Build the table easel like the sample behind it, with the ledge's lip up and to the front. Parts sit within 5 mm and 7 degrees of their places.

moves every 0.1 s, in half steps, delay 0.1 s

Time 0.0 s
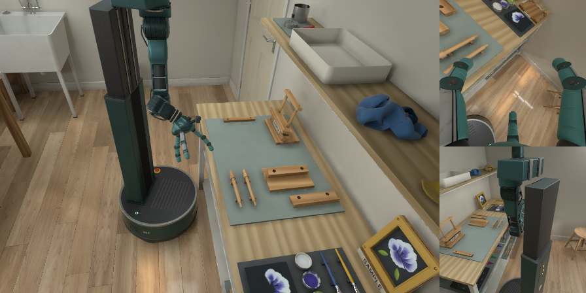C541 R481699468537568437412504452148t500416653i573542653m427542653e437695551

hold
B500500498
B500500491
B500500482
B500500473
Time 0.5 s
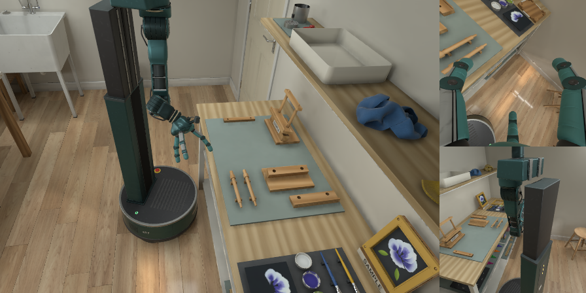C541 R480699467537568436412504453148t500416653i573542653m427542653e437695551

R498500498 B500500465
B500500457
B500500449
B500500443
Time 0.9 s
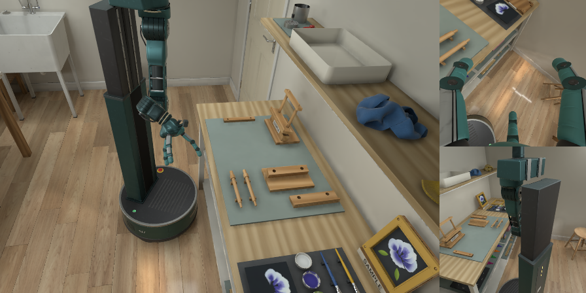C541 R466699460529568432407504464148t500416653i573542653m427542653e435695549

B500500437
B500500432
R498500500 B500500428
B500500424
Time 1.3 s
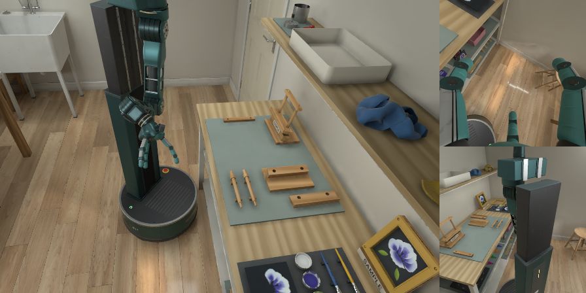C541 R442699452515568428402504483148t500416653i573542653m427542653e429695546

B500500421
B500500419
B500500418
B500500418
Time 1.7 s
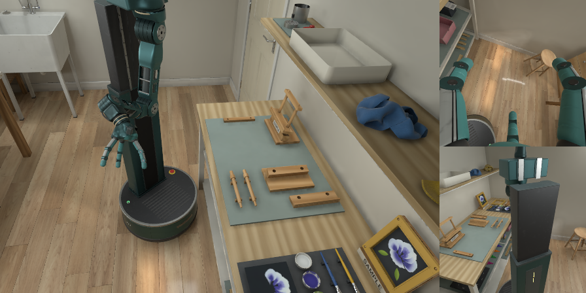C541 R412699449497568427400504507148t500416653i573542653m427542653e422695543

B500500420
B500500422
B500500425
B500500429
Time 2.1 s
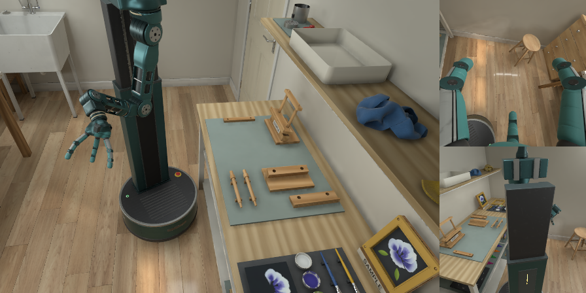C541 R385699453482568429404504528148t500416653i573542653m427542653e414695543

B500500434
B500500441
B500500447
B500500453
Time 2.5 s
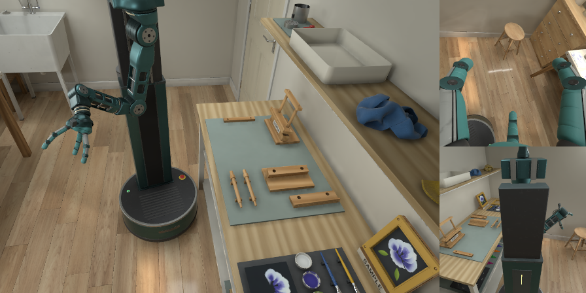C541 R360699462468568434412504547148t500416653i573542653m427542653e407695544

B500500461
R502500500 B500500469
B500500477
R502498498 B500500486
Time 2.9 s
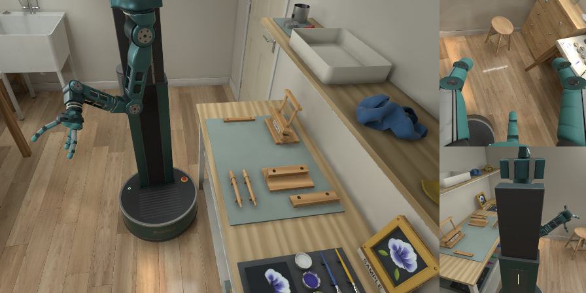C541 R346699470459568439419504558148t500416653i573542653m427542653e403695545

R502498498
B506500500
B517500501
B529500501
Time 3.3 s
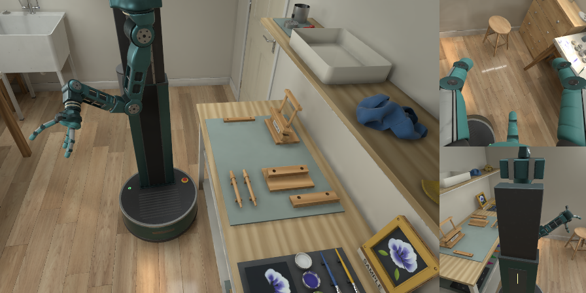C541 R344698471458568440420504560148t500416653i573542653m427542653e403695545

B539500501
B548500501
B556500501
B561500501
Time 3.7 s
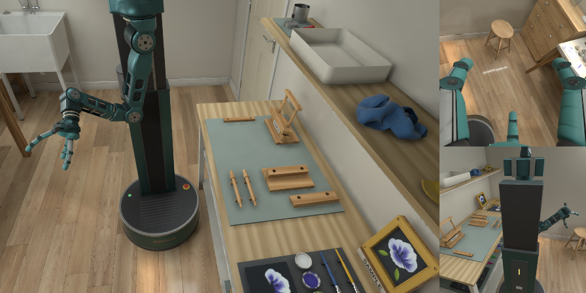C541 R350699451458568439420504560148t500416653i573542653m427542653e407695529

B564500501
B564500501
B563500501
B560500501
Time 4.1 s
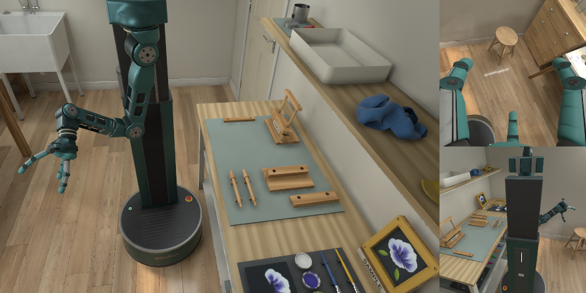C541 R356699427458568440420504559148t500416653i573542653m427542653e414695502

B554500501
B546500500
B536500500
B525500500
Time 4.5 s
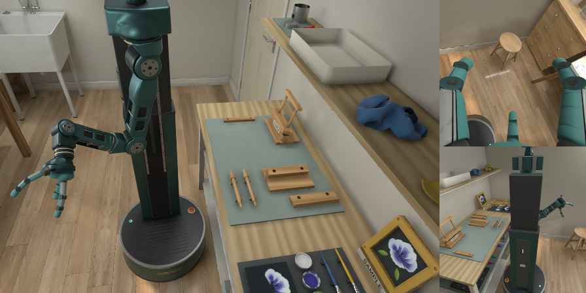C541 R363699401458568440420503559148t500416653i573542653m427542653e420695479

R499498506 B514500500
hold
hold
B501500500
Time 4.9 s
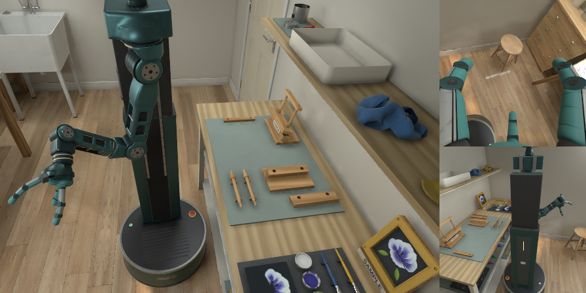C541 R364699396458568440420503559148t500416653i573542653m427542653e422695472

B503500500
B504500500
B504500500
B505500500
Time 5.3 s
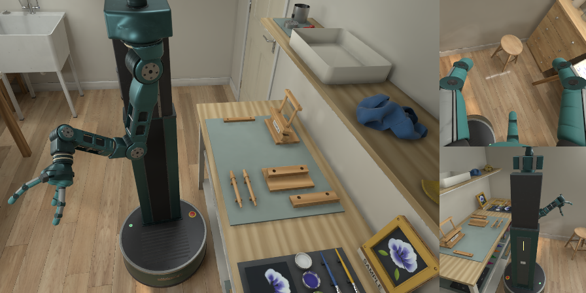C541 R365699396459568439420504559148t500416653i573542653m427542653e422695471

B506500500
B507500500
B508500500
B508500500
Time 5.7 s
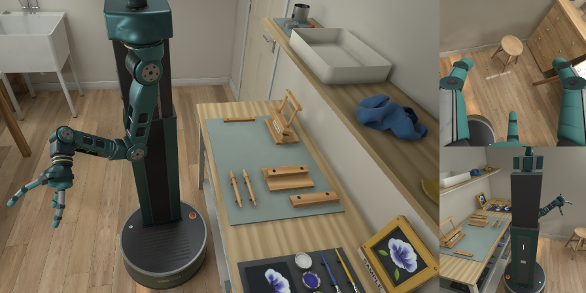C541 R365699393459568439420504559148t500416653i573542653m427542653e423695468

B509500500
B509500501
B510500501
B510500500
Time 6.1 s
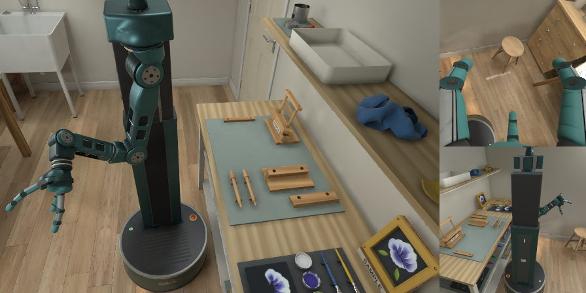C541 R366699390459568439419504559148t500416653i573542653m427542653e424695465

B510500500
B510500500
B511500500
B511500500
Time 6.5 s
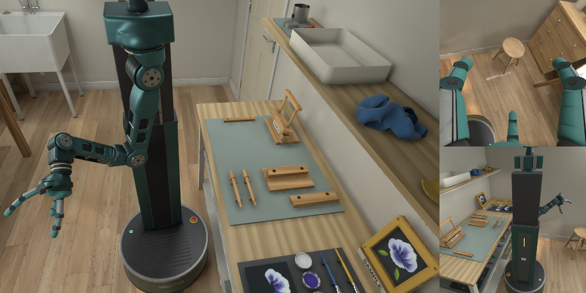C541 R368699385459568439419504559148t500416653i573542653m427542653e425695460

B511500500
B510500500
B510500500
B510500500
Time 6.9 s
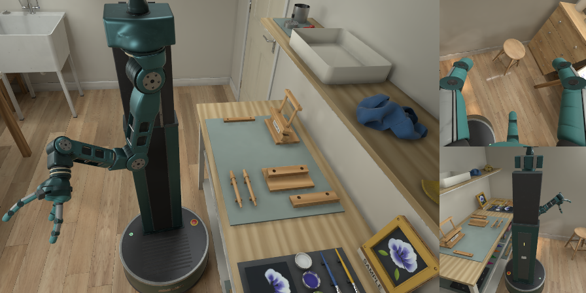C541 R369699380459568439419504559148t500416653i573542653m427542653e426695456

B510500500
B509500501
B509500501
B508500500
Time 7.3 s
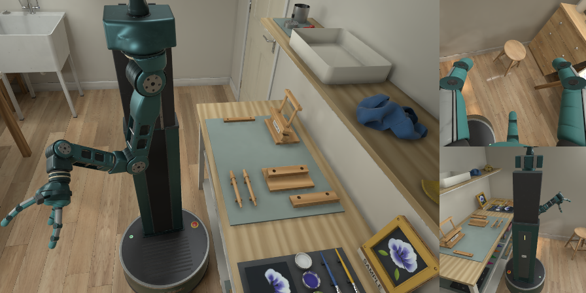C541 R370699376459568439419504559148t500416653i573542653m427542653e427695452

B507500500
B507500500
B506500500
B505500500
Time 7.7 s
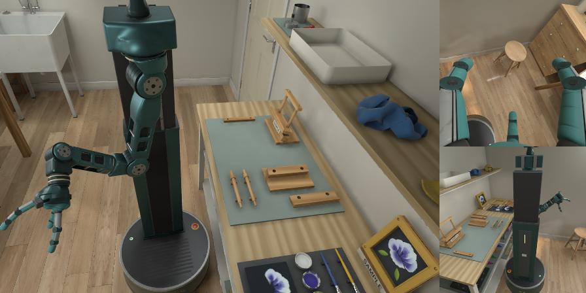C541 R371699373459568439419504559148t500416653i573542653m427542653e428695448

B504500500
B504500500
B503500500
hold
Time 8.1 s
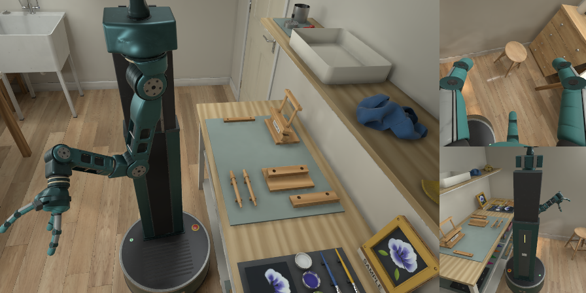C541 R371699371459568439419504559148t500416653i573542653m427542653e429695446

hold
hold
hold
hold
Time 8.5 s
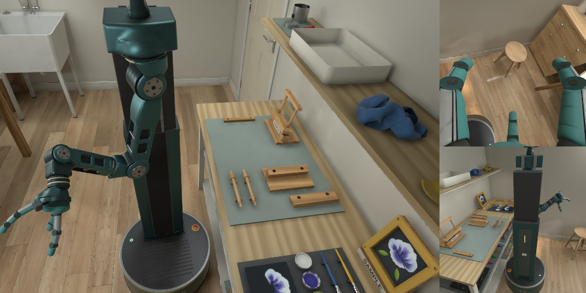C541 R371699371459568439419504559148t500416653i573542653m427542653e429695446

hold
hold
hold
hold
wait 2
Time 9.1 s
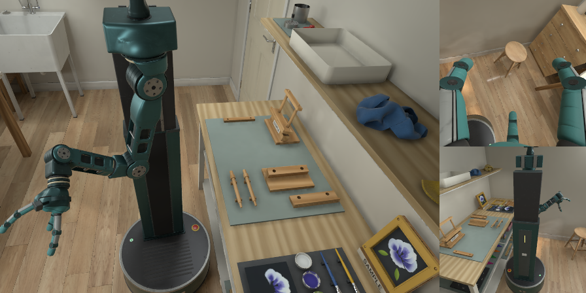C541 R371699371459568439419504559148t500416653i573542653m427542653e429695446

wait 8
B500500502
B500500507
B500500515
B500500522
R502500500 B500500527
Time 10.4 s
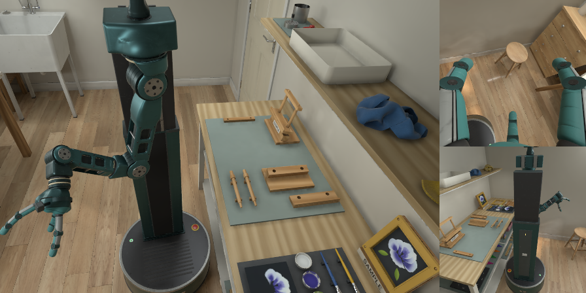C541 R373699370460568439419504558148t500416653i573542653m427542653e429695446

B500500533
B500500539
B500500544
B500500549
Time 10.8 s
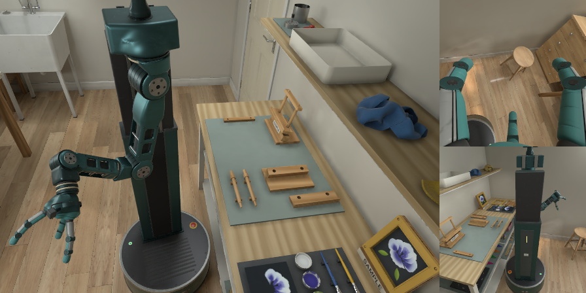C541 R385699363466568435413504549148t500416653i573542653m427542653e433695445

R502500500 B500500554
B500500559
B500500563
B500500568
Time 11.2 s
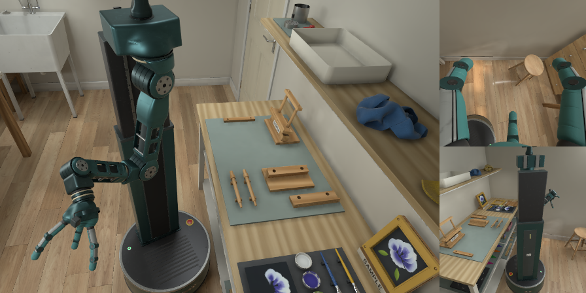C541 R404699356477568430406504534148t500416653i573542653m427542653e438695444

B500500572
B500500574
B500500577
R502500500 B500500580
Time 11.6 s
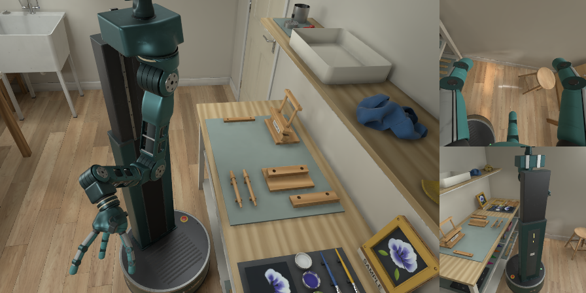C541 R427699351491568427401504516148t500416653i573542653m427542653e445695444

B500500582
B500500583
B500500584
B500500585
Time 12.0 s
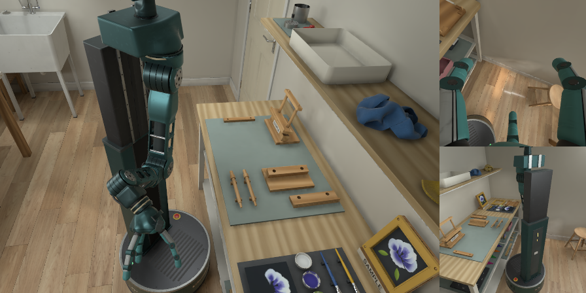C541 R463699352511568427401504488148t500416653i573542653m427542653e453695446

B500500585
B500500584
B500500583
B500500581
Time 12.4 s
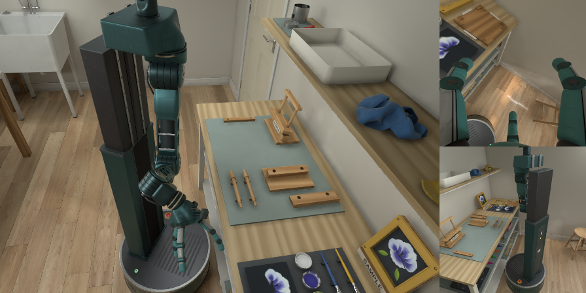C541 R494699361529568433407504463148t500416653i573542653m427542653e460695450

B500500580
B500500577
B500500574
B500500570
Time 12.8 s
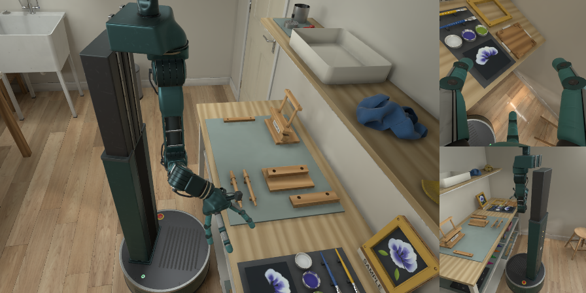C541 R517699375543568441417504444148t500416653i573542653m427542653e466695455

B500500567
B500500563
B500500559
R500498498 B500500554
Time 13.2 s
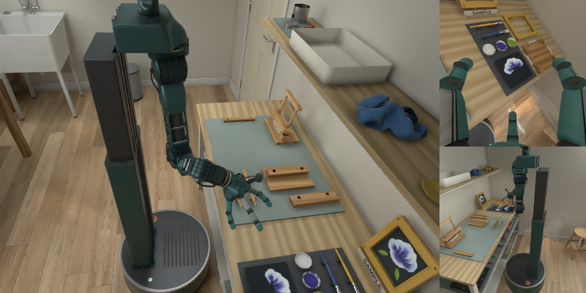C541 R539699396556568452433504426148t500416653i573542653m427542653e470695461

B500500548
B500500543
B500500538
R498500500 B500500532
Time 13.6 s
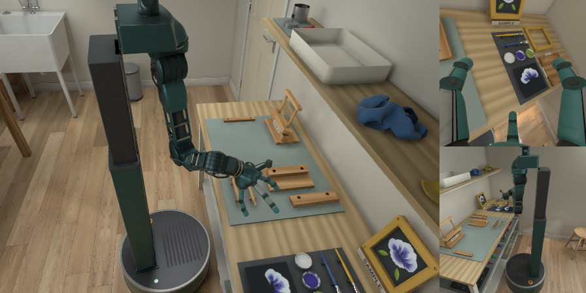C541 R550699412562568461445504417148t500416653i573542653m427542653e472695465

B500500525
B500500519
R500500498 B500500513
B500500507
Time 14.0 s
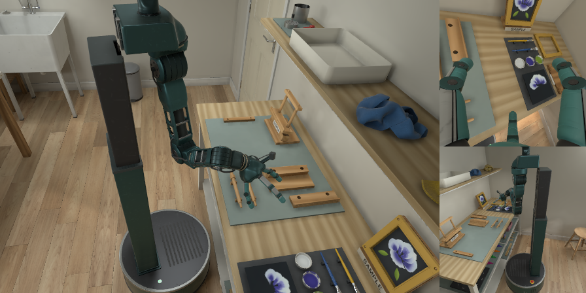C541 R555699421565568467452504413148t500416653i573542653m427542653e473695468

R500500498
hold
hold
hold
R508506515503496504500t500505500i495497500m505497500
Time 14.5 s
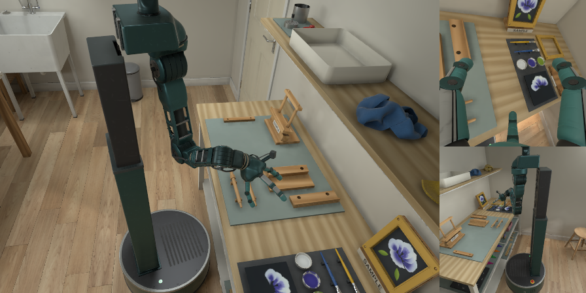C541 R555699422566568467453504412148t500416653i573542653m427542653e473695468

R518514532503490506500t500511500i491495500m509495500
R529522549505484509500t500511500i490494500m510494500
R537528562508480513500t500509500i491495500m509495500
R544532573508476515500t500506500i491495500m509495500
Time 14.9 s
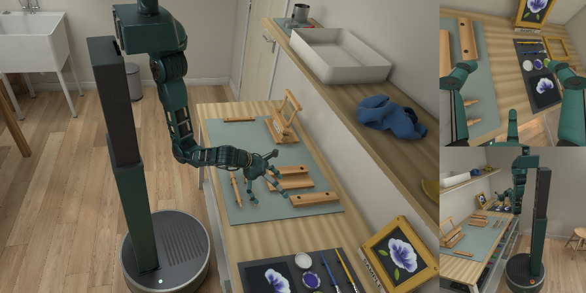C541 R559702428565571474459504409132t500425653i564537653m436537653e475694468

R550536582508474517500t500505500i491495500m509495500
R552538586510472517500t500506500i491495500m509495500
R552538588510470517500t500507500i491495500m509495500
R552538588510470517500t500508500i490494500m510494500
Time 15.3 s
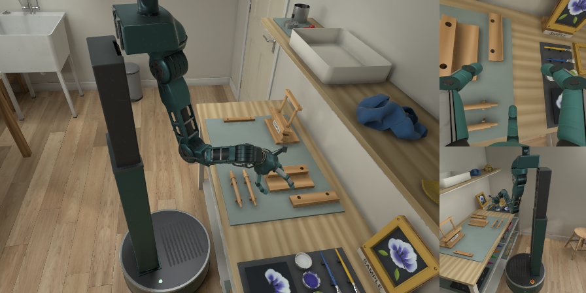C541 R569710446559580490476506403111t500433653i554531653m446531653e482693468

R552538588510472517500t500508500i490494500m510494500
R552540588510472517500t500508500i490494500m510494500
R552540588510472517500t500508500i490494500m510494500
R554538585510472517500t500508500i490494500m510494500
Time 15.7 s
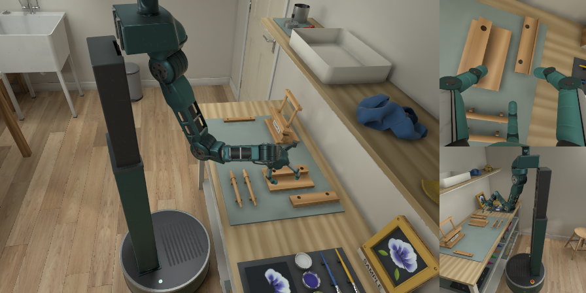C541 R581719466548588508496511401088t500443653i543525653m457525653e495688469

R552540582510472517500t500508500i495497500m505497500
R542548569508478513500t500511500i495497500m505497500
R529554551505484509500t500512500i496498500m504498500
R514548526503490506500t500501499i497499499m503499499
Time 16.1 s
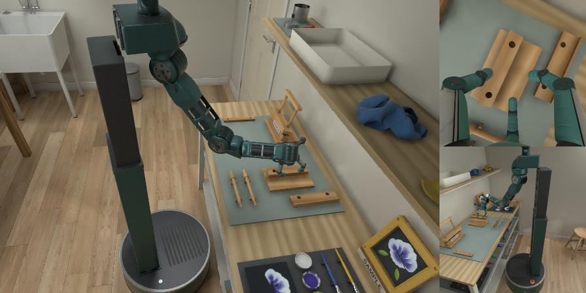C541 R591728484534591523514519403068t500453653i535520653m465520653e511679471

R503536508t500507498i488493497m512493497
R500520500t500503500i499500500m501500500
Rt500506500i495497499m505497499
Ri505503501m495503501
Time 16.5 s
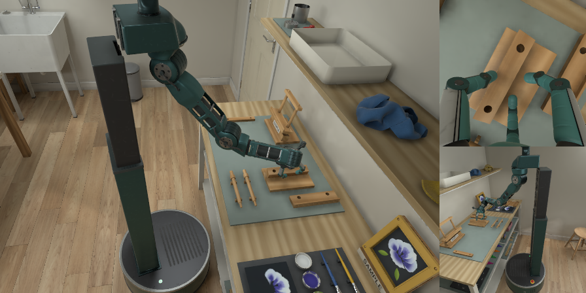C541 R593736488530592525518520404053t500460652i528516652m472516651e516675471

hold
Rt500489500i492495501m508495501
Rt500474501i493496502m507496502
R498500500t500475500i493496502m507496502
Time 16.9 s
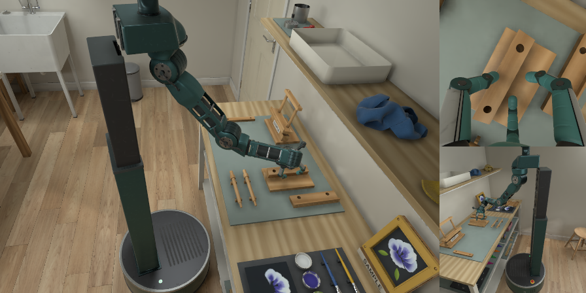C541 R593736488530592525518520404054t500463652i530517652m470517652e516675471

Ri493496501m507496501
Ri493496501m507496501
Ri492495500m508495500
Ri491495499m509495499
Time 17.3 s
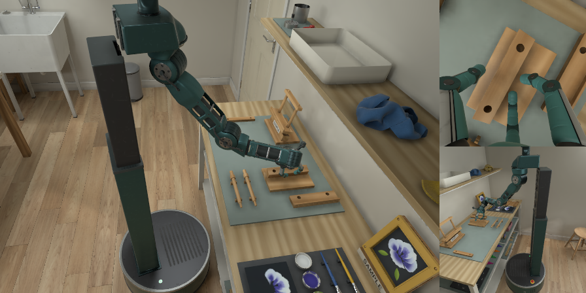C541 R593736488530592525518520404055t500437652i520511655m480511655e516675471

Ri490494498m510494498
hold
hold
hold
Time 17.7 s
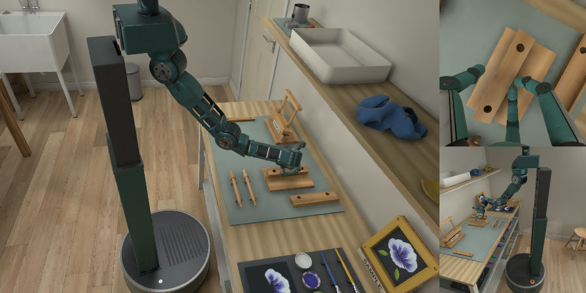C541 R593736488530592525518520404040t500437652i509505653m491505653e516675471

hold
R500510500502500500500
R500522500
R502528500
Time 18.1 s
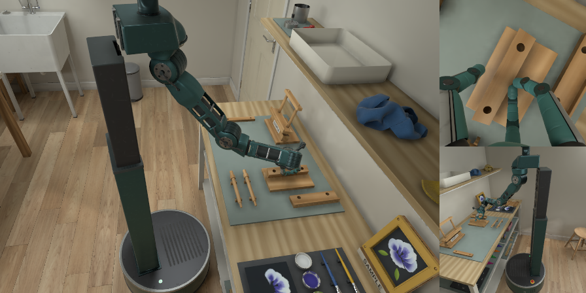C541 R593738487530592526518521404036t500437652i508505653m494503652e516675471

R503534504m496502502
R503534506m490506506
R501530506m486508508
R501526508m485509509
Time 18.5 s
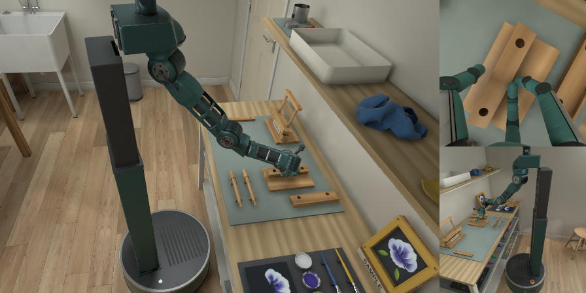C541 R593741487531591526518522404036t500437652i511507655m503498644e518673470

Rm485509509
hold
Rm485509509
R501516508t500523501i511506500m466519512
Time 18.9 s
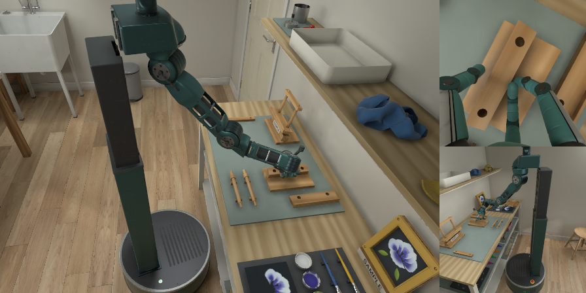C541 R593741487531591526518522404036t500437652i510506654m504498641e518673470

R501510508t500520500i527516498m454527511
R499502508499500504500t500510500i527515499m440534509
R502484502t500494499i529517499m459523501
R499476496t500485499i523513499m471517499
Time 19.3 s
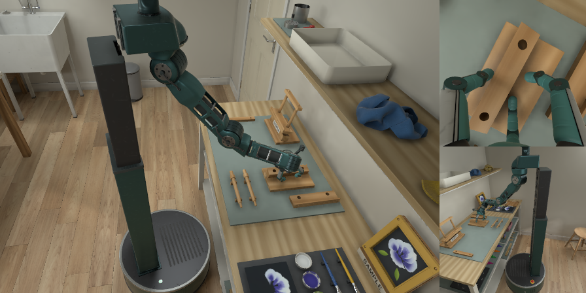C541 R594742488530592526518522404061t500453653i529517653m469518652e518673471

R497482496t500486499i518510499m478513498
R500484498t500492500m490506500
Rm502499501
Rm507496502
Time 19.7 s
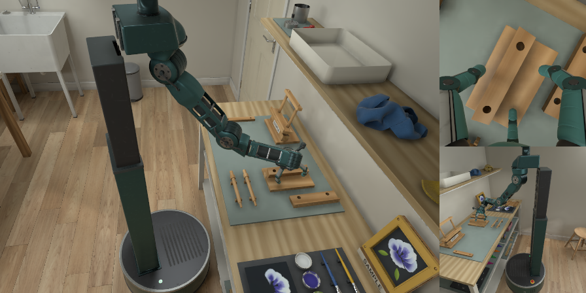C541 R593738488530592526518521404112t500438652i552530652m438536650e517674471

Rm507496501
R500498500m504498501
hold
hold
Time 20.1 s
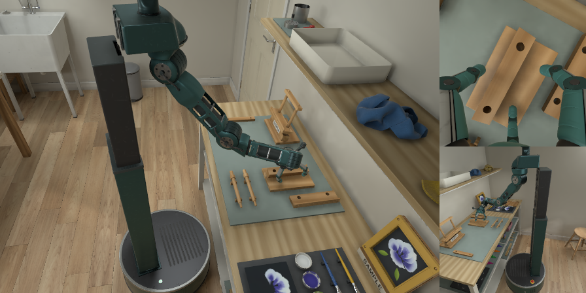C541 R593737488530592526518521404108t500438653i553531652m445532652e517674471

R500500502
hold
hold
hold
R500490500t500504500i494497500m505497500
